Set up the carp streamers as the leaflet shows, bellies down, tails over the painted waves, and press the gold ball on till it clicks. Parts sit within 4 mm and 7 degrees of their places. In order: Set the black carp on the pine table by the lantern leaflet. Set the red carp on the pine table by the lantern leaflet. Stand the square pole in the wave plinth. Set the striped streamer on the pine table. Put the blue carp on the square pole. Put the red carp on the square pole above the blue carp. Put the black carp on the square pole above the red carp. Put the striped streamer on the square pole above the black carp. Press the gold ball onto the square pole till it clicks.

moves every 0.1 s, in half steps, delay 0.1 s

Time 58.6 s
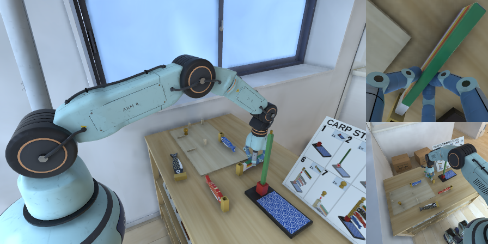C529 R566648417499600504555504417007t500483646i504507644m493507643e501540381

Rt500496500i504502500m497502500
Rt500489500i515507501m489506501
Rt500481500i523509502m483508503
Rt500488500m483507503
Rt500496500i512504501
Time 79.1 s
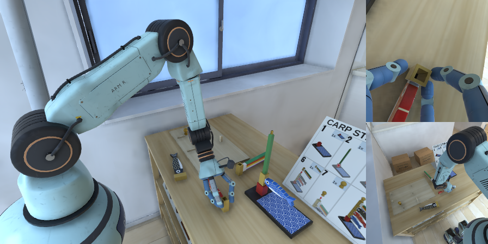C529 R521647365524573436406500465027t500462647i512507647m489507646e488519389

hold
hold
Rt500505500i496497500m504497500
hold
R500498500t500505500i496497500m504497500
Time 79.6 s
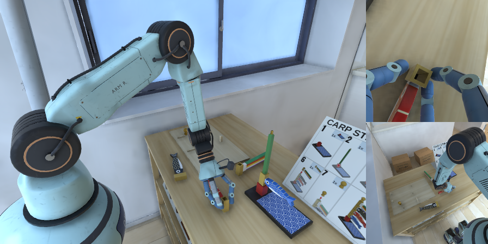C529 R521648365524573436406500465023t500465647i510506647m490506647e488519389

Rt500505500i495497500m504497500
R500498500t500505500i495497500m504497500
R500498500t500501500i498499500m502499500
R500498500t500510496i487493491m513493491
R500496500t500520491i476486480m524487480
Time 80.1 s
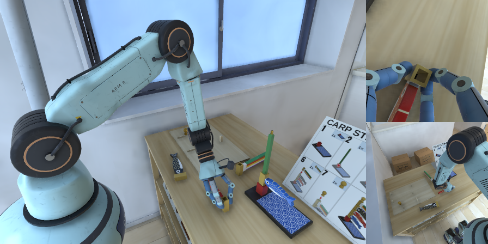C529 R521647365524573436406500465015t500469647i507504648m493504648e488518389

R500494500t500527487i470482471m531483471
R500492500m529484473
R500484500t500526488i470483473m530483473
R503476501
R503468501
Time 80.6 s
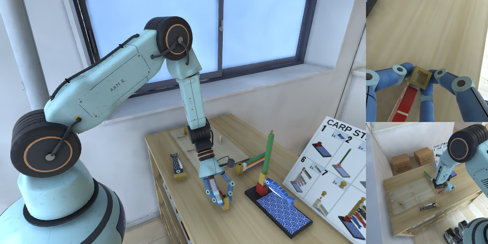C529 R521644365524573436406500465010t500472646i505502646m495502646e487517388

R500464500
R500466500
R500472500
R500484500
hold
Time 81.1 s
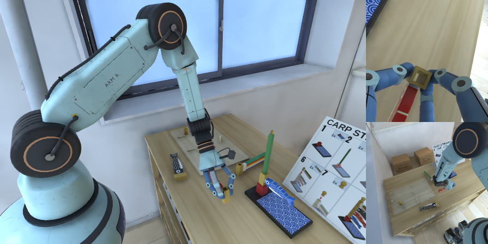C529 R521636365524573436406500465010t500472646i505502646m495502646e484510386

hold
R502494506501510497500
R503484512501520493500
R507472521503528488500
R508464529505536485500
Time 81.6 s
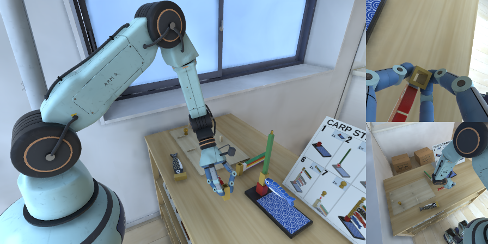C529 R521634366520573435403504475010t500472646i505502646m495502646e483509386

R512452534504542483500
R514444539505548481500
R517436545505550481500
R519436544503550481500
R520434542506552482500
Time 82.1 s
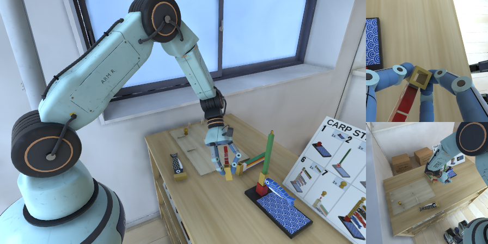C529 R525619377505574433404522517010t500472646i505502646m495502646e481505385

R523434538506552482500
R524434536504552483500
R524438531505552485500
R525440529505552487500
R528438525505554487500
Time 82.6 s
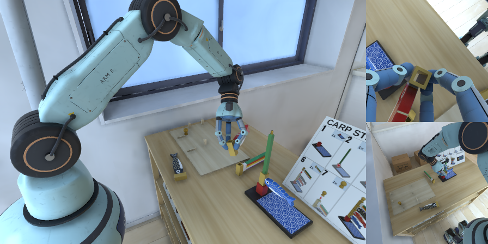C529 R530601387485578439428534561010t500472646i505502646m495502646e481504383

R528442521505552487500
R527444517505552487500
R528446514506552489500
R530450509507552491500
R533454506510554492500
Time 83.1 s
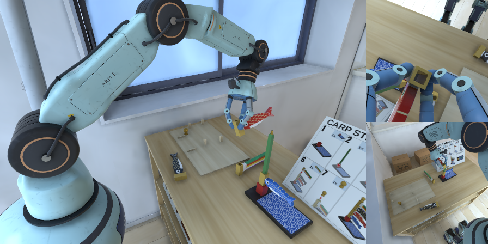C529 R536587392470583454466536587010t500472646i505502646m495502646e486506379

R531454502510554492500
R531456496510552493500
R531460491511552495500
R535464485511554495500
R537468480514554496500
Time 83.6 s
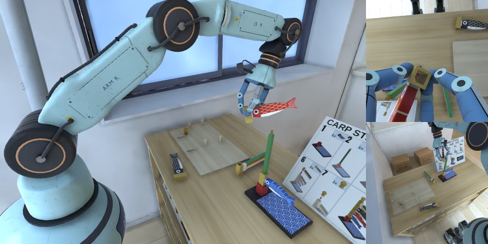C529 R546574393459589483520528594010t500472646i505502646m495502646e491509372

R537474474516552497500
R536478467516552497500
R538484460519552499500
R539490453522552500500
R540498446522550501500
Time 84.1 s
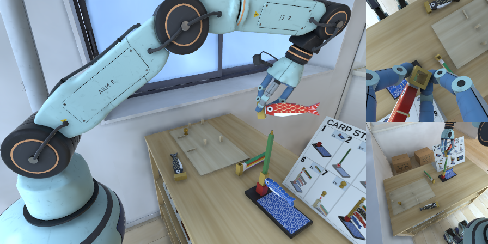C529 R556568386460590517563514576010t500472646i505502646m495502646e496509359

R539506442523546503500
R533514445523540503500
R527520452520534502500
R519522462515524500500
R513522473511516500500
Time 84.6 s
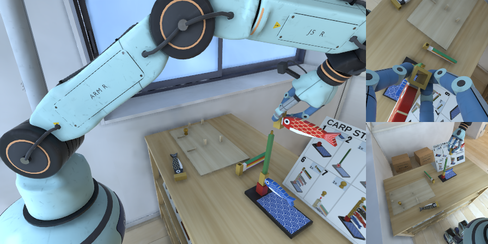C529 R565571373470583548587503549010t500472646i505502646m495502646e497508344

R505514487
hold
R500500500
hold
R499500503
R497502514
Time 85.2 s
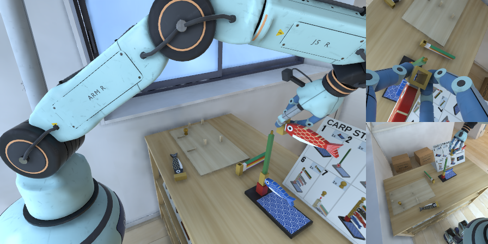C529 R566573370473581552589501545010t500472646i505502646m495502646e498509341

R495502528
R492504538
R491508541
R494512531
R497514519
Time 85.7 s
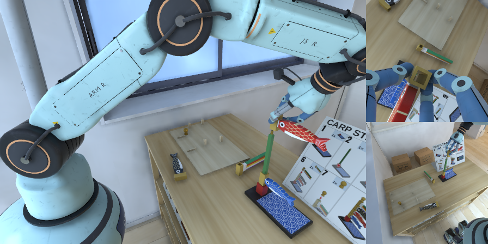C529 R564575378473581552589501545010t500472646i505502646m495502646e497507344

R499516509
R499516503
R500518500
R500520500
R500520500
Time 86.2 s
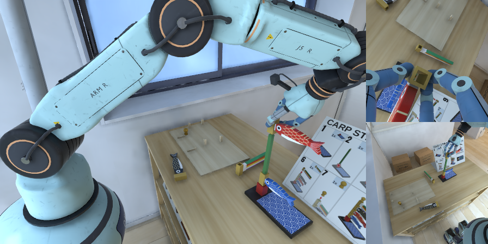C529 R564579380473581552589501545010t500472646i505502646m495502646e497508345

R500522500
R500530500
R500542500
R500556500
R499566498
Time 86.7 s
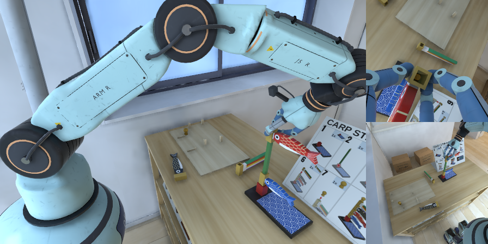C529 R564587380473581552589501545010t500472646i505502646m495502646e499510346

R499572498
R500574500
R500574500
R500568500
R500558500
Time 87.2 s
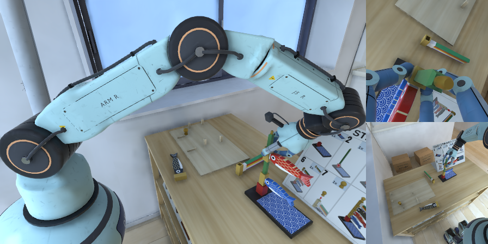C529 R564606380472581552589502545010t500472646i505502646m495502646e503518346

R500548500
R500538500
R500528500
R500520500
R500514500
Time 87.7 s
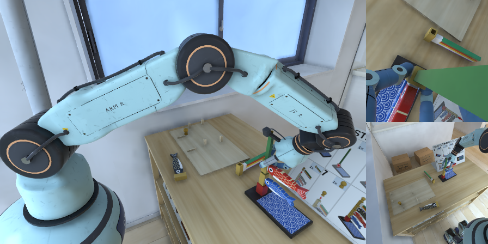C529 R564619380472581552589502545010t500472646i505502646m495502646e506525346

R500508500
R500506500
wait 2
R500504500t500491500i504503500m496503500
Rt500486500i507504501m493504501
Rt500484500
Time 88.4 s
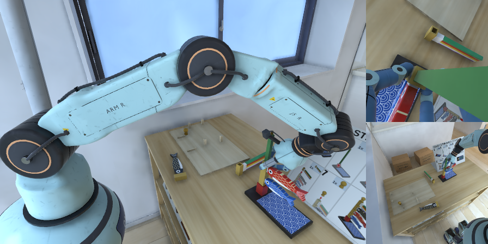C529 R564621380473581552589501545012t500470646i505502646m495502646e506526346

Rt500490500
Rt500501501
Rt500506501i501501500
hold
hold
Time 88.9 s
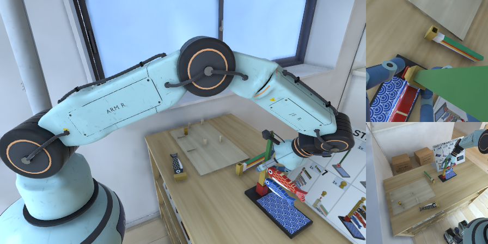C529 R564621380473581552589501545030t500458646i511506647m488506647e507526346

hold
hold
R506484484
R515464470
R522446454
R521436446499500498500
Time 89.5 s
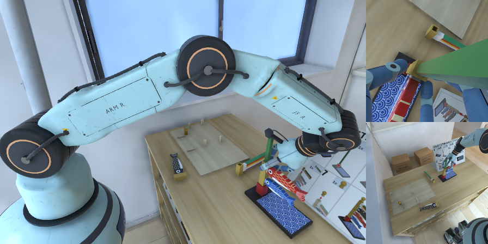C529 R565617377473581552589501545027t500462647i512507647m488506647e506525344

R503426434494502496500
R477426429488506497500
R434464447482508493500
R401506472476508489500
R392538506470506486500
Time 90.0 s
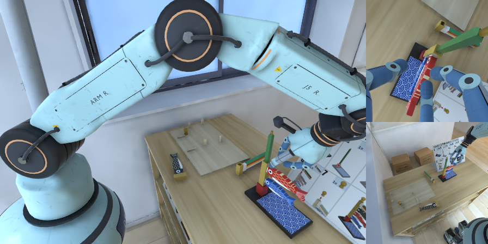C529 R561602361478586546591501541028t500462647i512507647m488506647e498509339

R396554535470506485500
R408554565470508486500
R413546582470508486500
R416536594474510489500
R417528596479510491500
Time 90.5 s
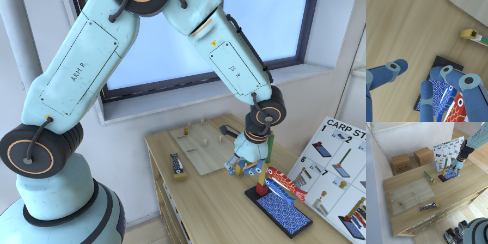C529 R535614371494597523594498535028t500462647i512507647m488506647e481490351

R417524596484510494500
R416524594488510497500
R413526593488508498500
R414526588489508500500
R414528588492508501500
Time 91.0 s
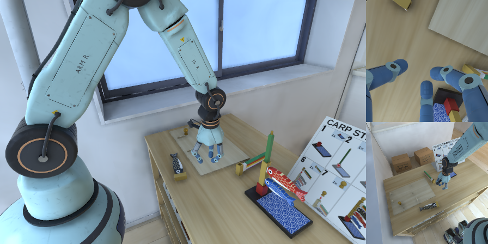C529 R513622396501600508596497527028t500462647i512507647m488506647e471487368

R416530585494506502500
R424530573494506502500
R438530559496504502500
R457530542499502503500
R472528527499502503500
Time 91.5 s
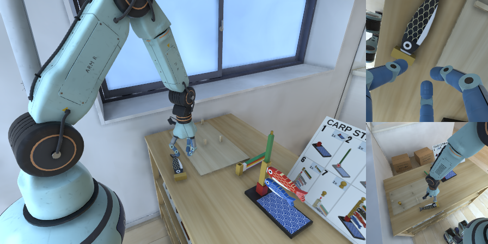C529 R492630417501600501598499522028t500462647i512507647m488506647e466491384

R487518514
hold
hold
hold
Rt500477500
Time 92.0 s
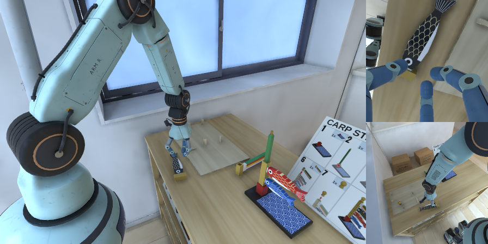C529 R488633421500600500598500521028t500462647i512507647m488506647e466494388

Rt500475500
Rt500478499
Rt500490499
hold
hold
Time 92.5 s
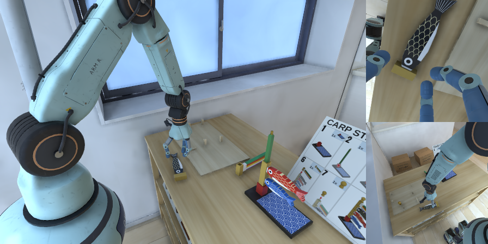C529 R488633420500600500598500521045t500436646i512507647m488506647e466494388

hold
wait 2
R502518499498500501500
R502538499496502500500
R502552499
R500556500
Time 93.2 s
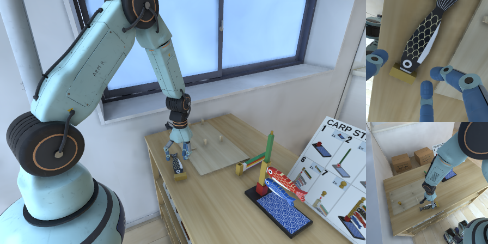C529 R489639420500600498598501521046t500435646i512507647m488506647e467497390

R499554498
R499548498
R500538500
R500528500
R500514500
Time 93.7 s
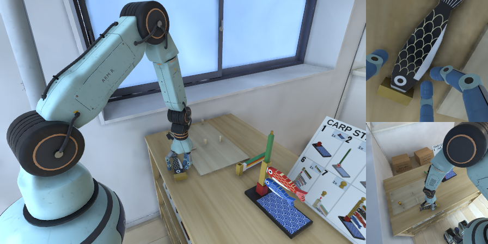C529 R489651420500600498598501520046t500435646i512507647m488506647e472507396

R500504500
hold
hold
Rt500512500i496498500m505498500
hold
Rt500510500i496498500m505498500
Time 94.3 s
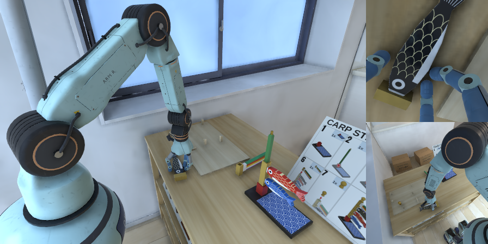C529 R489652420500600498598501520039t500441646i510506647m490506647e473508397

R500498500t500506500i495497500m505497500
Rt500505500i495497500m504497500
R500498500t500505500
R500496500t500510499i488493491m512493491
Rt500521497i477487481m524487481
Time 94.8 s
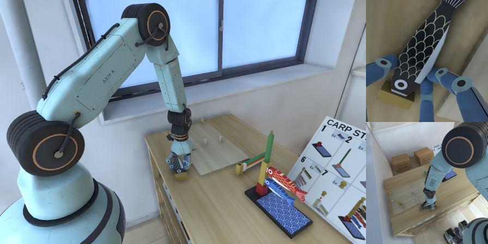C529 R489652420500600498598501520029t500449647i507504648m494503648e473508397

R500496500t500530493i469482470m531482470
R500492500i470483472m530484472
R500482500t500531493i470483473m531483472
R500476500t500530493
R500468500
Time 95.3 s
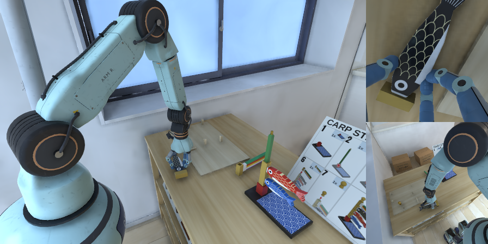C529 R489649420500600498598500520024t500451646i505503646m495502646e472506396

R500466500
R500466500
R500472500
R500484500
hold
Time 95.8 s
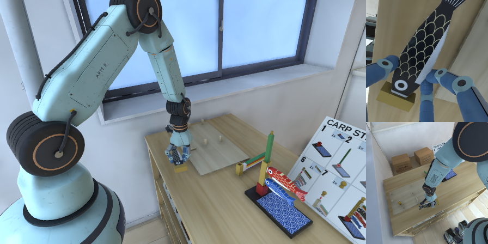C529 R489641420500600498598500520024t500451646i505503646m495502646e469500392

hold
R506490498505508502500
R513478495515516505500
R522462491523522508500
R531448487525528509500
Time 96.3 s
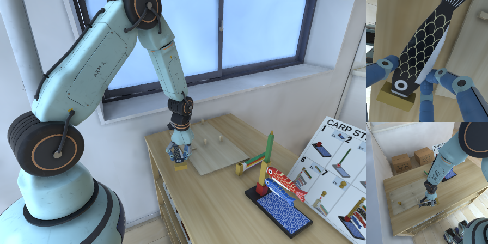C529 R490638420498600504599501515024t500451646i505503646m495502646e469497389

R542434482531532511500
R552422478538536512500
R557416476540540513500
R558416473540540512500
R560416473540540512500
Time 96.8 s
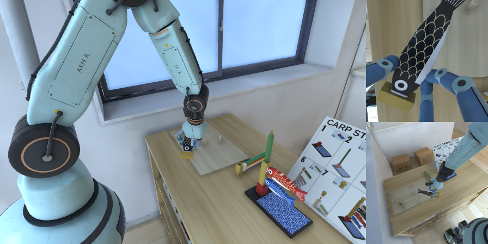C529 R503618415495592538597513482024t500451646i505503646m495502646e469486370

R558418469540540513500
R558424467539538514500
R557430465538538512500
R557432465538538512500
R554436464539538514500
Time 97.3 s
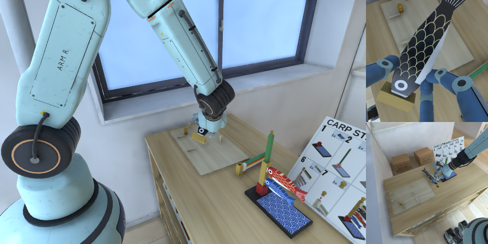C529 R519596407505573568583535457024t500451646i505503646m495502646e467480355

R555440461540540513500
R553446460538540512500
R553450460538538512500
R553454460540540513500
R552460459540540513500
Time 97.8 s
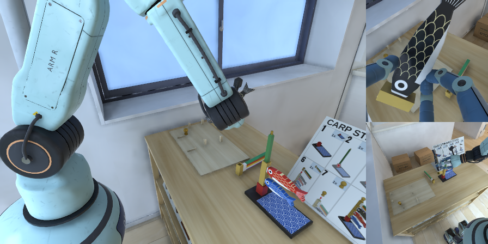C529 R534580397527547584559561448024t500451646i505503646m495502646e467480346

R549464458538538512500
R548468458538538512500
R547474456540540512500
R546480455540540512500
R544482455538540512500
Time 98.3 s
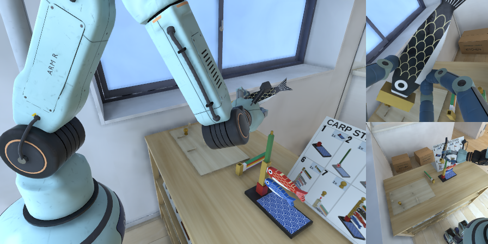C529 R548570385554521582532585458024t500451646i505503646m495502646e471482341

R541490459538540512500
R540496457540540512500
R539502458538540512500
R533508460535538511500
R525514468533534510500
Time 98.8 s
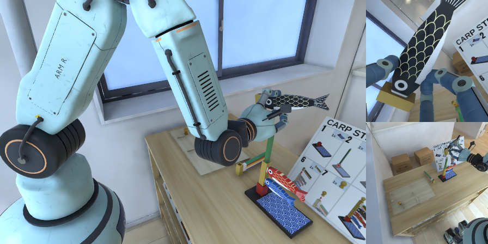C529 R560567373579503561510598483024t500451646i505503646m495502646e477486340

R520518476527528508500
R515520483520522507500
R509520490515516505500
R504514494
hold
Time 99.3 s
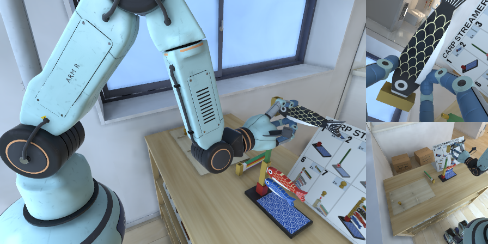C529 R565572367590498543502600502024t500451646i505503646m495502646e482491343

hold
hold
R498516501500502500500
R497534499
R497544499501502502500
R497544497
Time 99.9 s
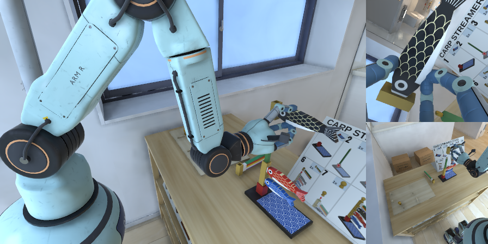C529 R565576366591498542502600502024t500451646i505503646m495502646e486494344

R497540499
R499530498
R500518500
hold
hold
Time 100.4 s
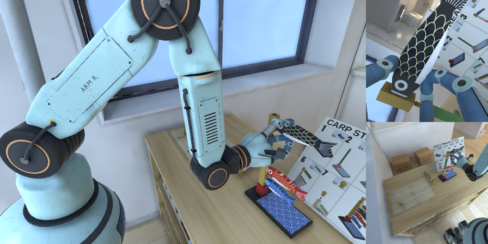C529 R564585366591498542501600503024t500451646i505503646m495502646e492501343

hold
R499502498
R501506497
R501510497
R500512500
R500512500
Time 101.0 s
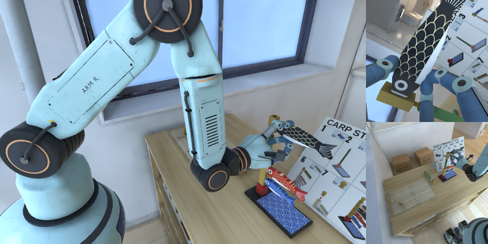C529 R565586366591498542501600503024t500451646i505503646m495502646e493502343

R500512500
R500512500
R500510500
R500510500
R500512500
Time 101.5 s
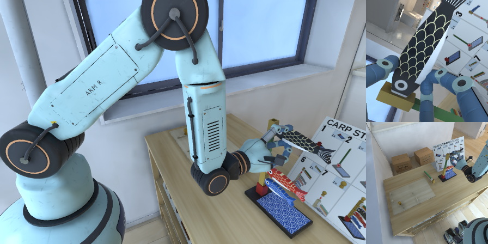C529 R565589366591498542501600503024t500451646i505503646m495502646e495505343

R500512500
hold
hold
hold
R500512500501502502500
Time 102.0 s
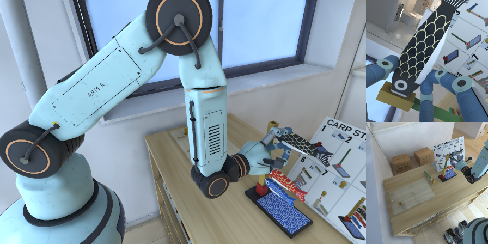C529 R565591366591498542501600503024t500451646i505503646m495502646e496507343

R500528500
R500540500500500500500
R498544501
R497548499
R499548498
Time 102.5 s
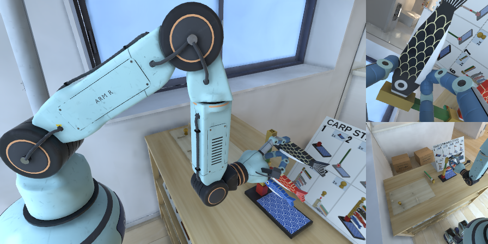C529 R564600366591498541500600503024t500451646i505503646m495502646e501514344

R500544500
R500538500
R498532501
R497526499
R499518498
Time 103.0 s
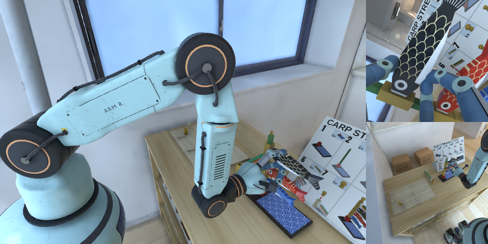C529 R564610366591498541501600503024t500451646i505503646m495502646e506524344

R500512500
hold
hold
hold
Rt500485500i504502501m497503500
Rt500478498
